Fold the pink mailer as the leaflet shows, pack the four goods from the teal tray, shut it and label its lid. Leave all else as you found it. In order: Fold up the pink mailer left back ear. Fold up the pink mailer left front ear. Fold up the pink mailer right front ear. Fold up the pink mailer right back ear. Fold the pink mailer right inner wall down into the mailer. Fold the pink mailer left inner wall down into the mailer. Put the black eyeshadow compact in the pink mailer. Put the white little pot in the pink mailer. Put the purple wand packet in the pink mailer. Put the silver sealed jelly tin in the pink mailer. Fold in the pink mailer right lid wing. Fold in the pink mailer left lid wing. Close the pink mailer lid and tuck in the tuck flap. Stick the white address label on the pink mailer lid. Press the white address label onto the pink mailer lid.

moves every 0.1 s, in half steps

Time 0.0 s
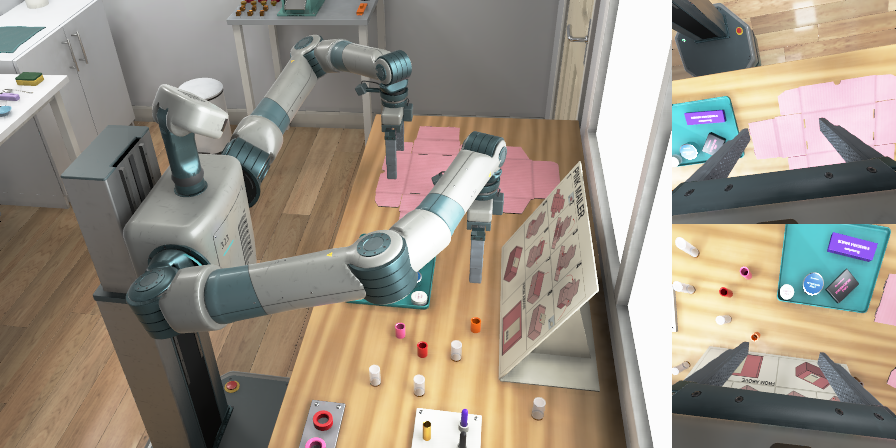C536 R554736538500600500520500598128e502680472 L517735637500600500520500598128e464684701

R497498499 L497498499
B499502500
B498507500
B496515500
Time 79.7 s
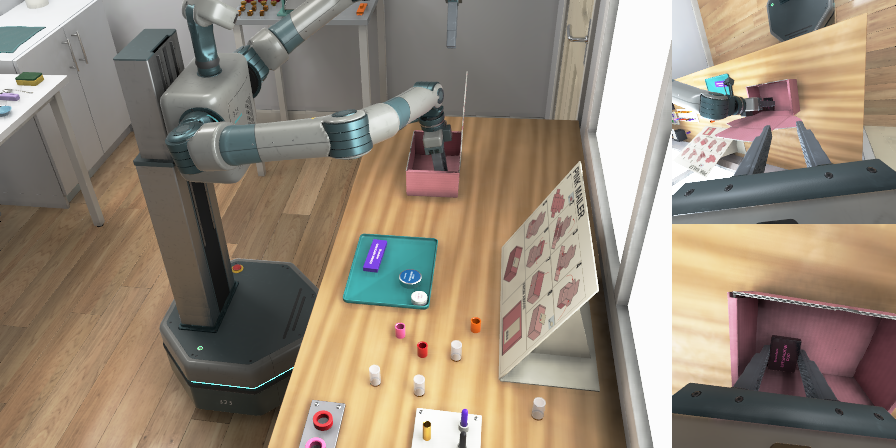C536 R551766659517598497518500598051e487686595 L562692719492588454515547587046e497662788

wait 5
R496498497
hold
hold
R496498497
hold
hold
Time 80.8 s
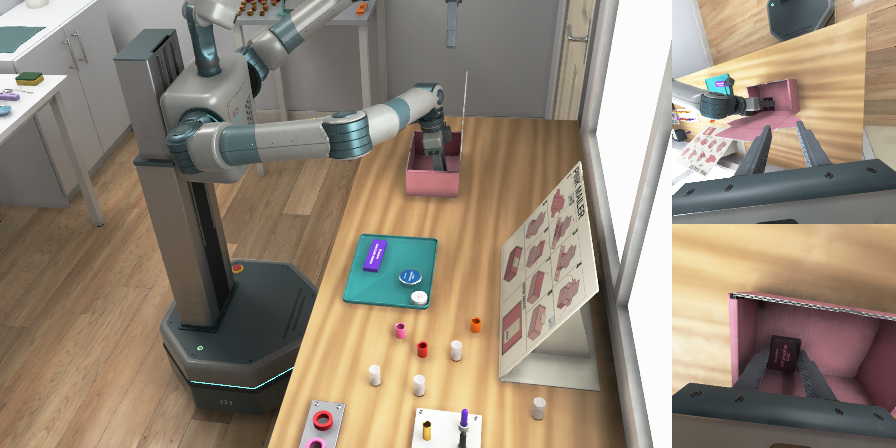C536 R551766659517598497518500598051e487687595 L562692719492588454515547587046e497662788

R499498498500500500510
hold
hold
R497498499
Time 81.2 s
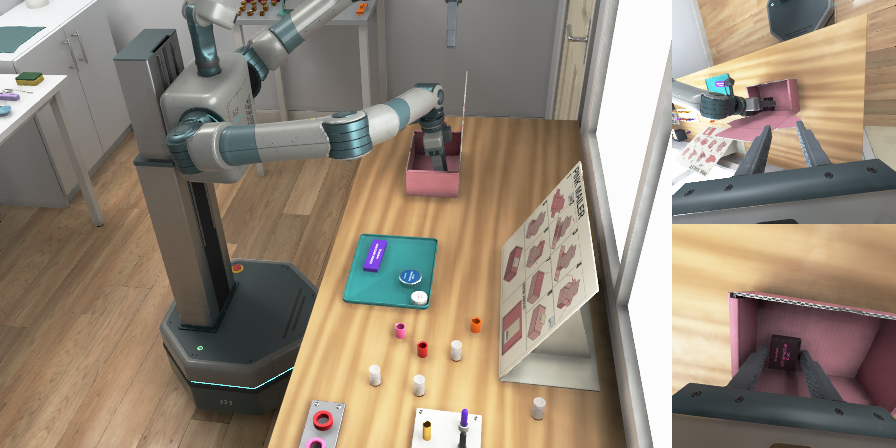C536 R551766659517598497518500598061e487687595 L562692719492588454515547587046e497662788

R497468499
R497418499
R495372489
R491348473
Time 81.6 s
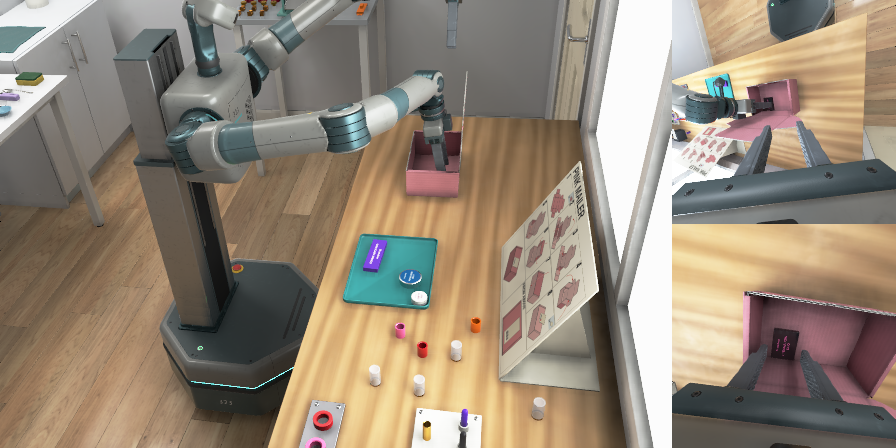C536 R551754659517598497518500598061e486682595 L562692719492588454515547587046e497662788

R482368437499500503500e466436464
R472412396500500504500e457458428
R463456357502500508500e448484398
R460482337502500508500e439502380
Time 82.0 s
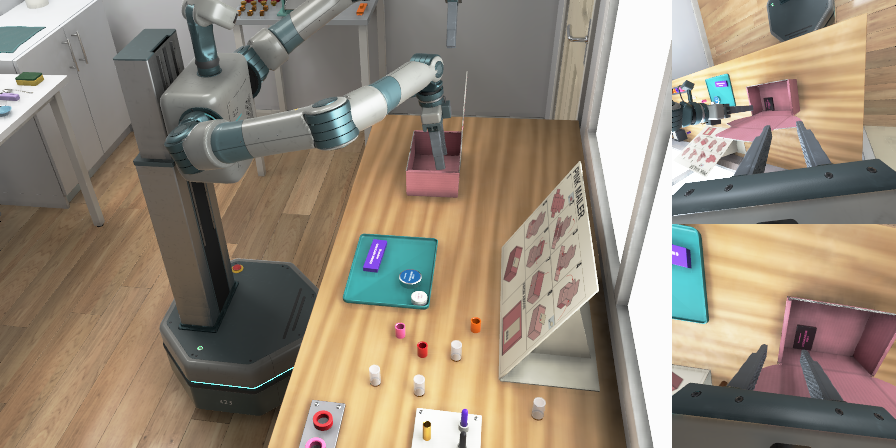C536 R547741643515599497518500598061e479673585 L562692719492588454515547587046e497662788

R456492329502500508500e435510381
R456496329502500508500e430514385
R456496329502500508500
R455498328502500508500
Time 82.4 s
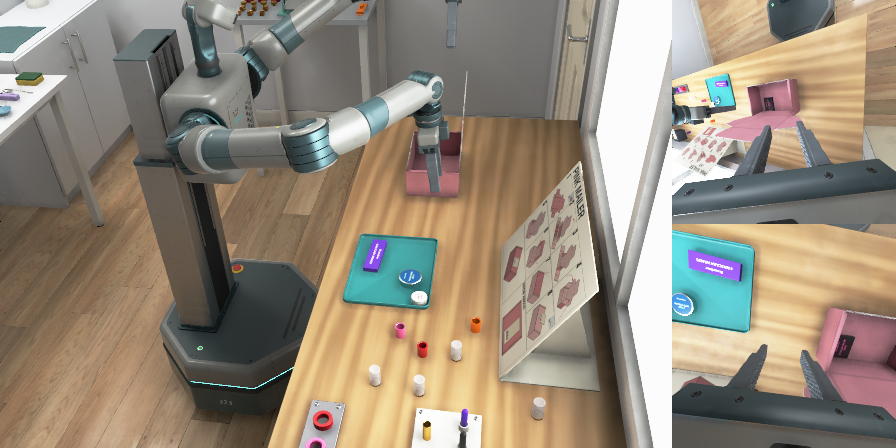C536 R541740616511599499517499598061e468675566 L562692719492588454515547587046e497662788

R455498328499500507500
R455498328499500507500
R456496329499500507500e429518426
R456496329500500509500e431516434
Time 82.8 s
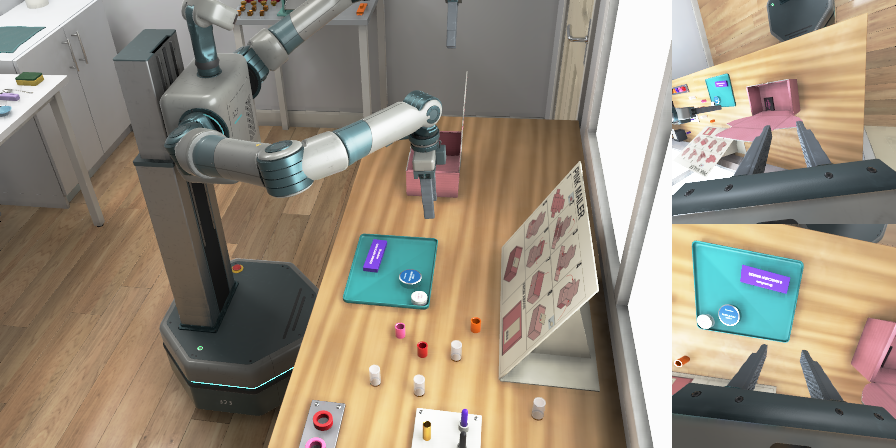C536 R535740589507600499517500599061e456678551 L562692719492588454515547587046e497662788

R456496329e434516441
R456498329500500509500e438518448
R457500327
R458504329500500509500
